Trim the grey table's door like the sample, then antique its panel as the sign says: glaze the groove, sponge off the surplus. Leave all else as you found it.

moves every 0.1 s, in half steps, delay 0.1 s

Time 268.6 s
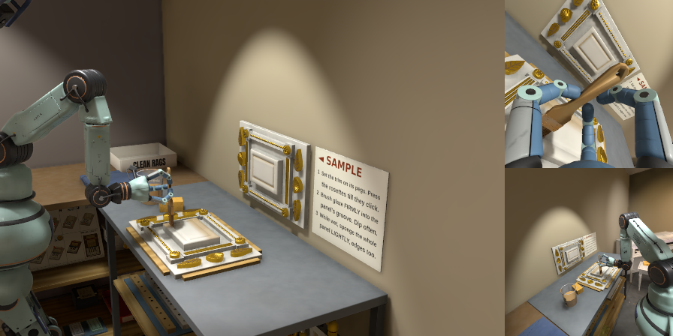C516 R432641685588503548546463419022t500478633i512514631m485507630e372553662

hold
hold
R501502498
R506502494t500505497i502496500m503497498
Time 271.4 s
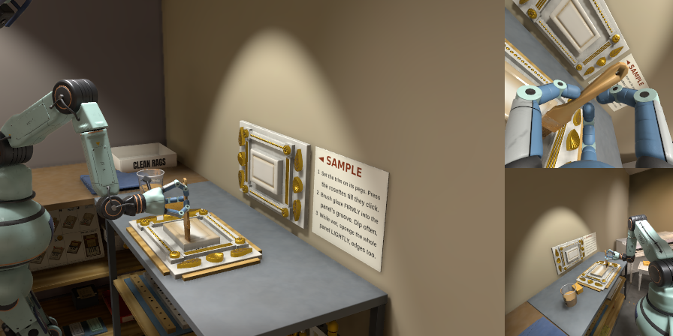C516 R451641653587504548546462420022t500478633i512514631m486507630e369559644

R506502489
R503502495
hold
Ri502495500
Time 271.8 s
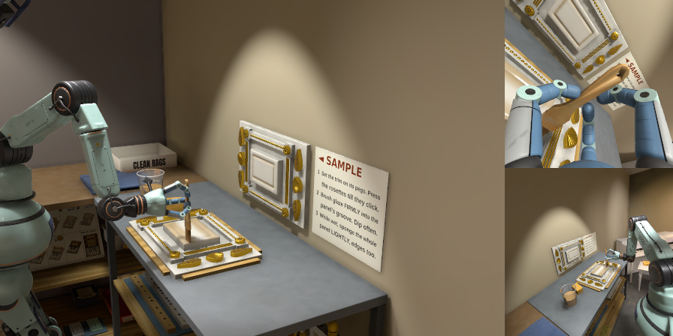C516 R452641651588504548546462420022t500478633i512514631m486507630e369560643

hold
R500494500500500500500
R499484502
R498472512
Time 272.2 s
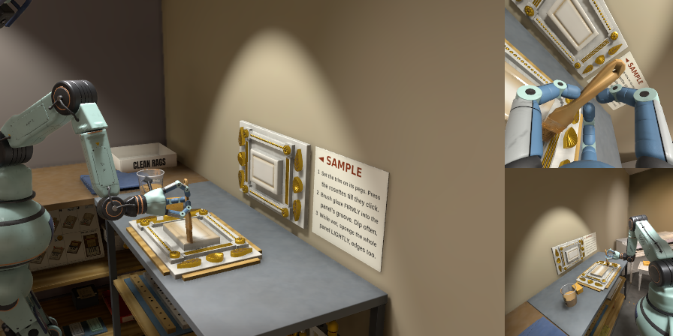C516 R452640651588504548546463419021t500478632i513512631m487508630e369559643

R492466527
R485468549499500502500
R477476570500498504500
R473480586500498504500
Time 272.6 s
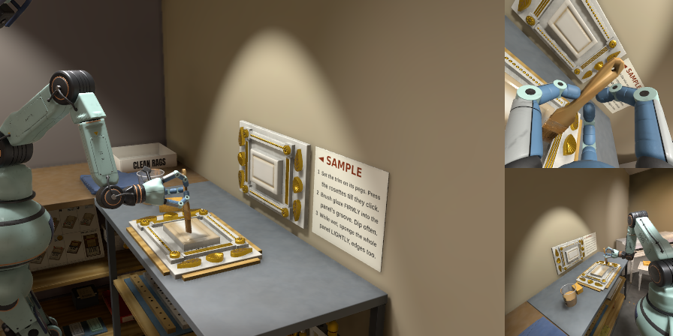C516 R449633659588505548546463420021t500478632i514512631m487508630e366552648

R470480595499498506500
R467480601501498507500i499498499m500496499
R466482602501498507500
R468482599500498509500
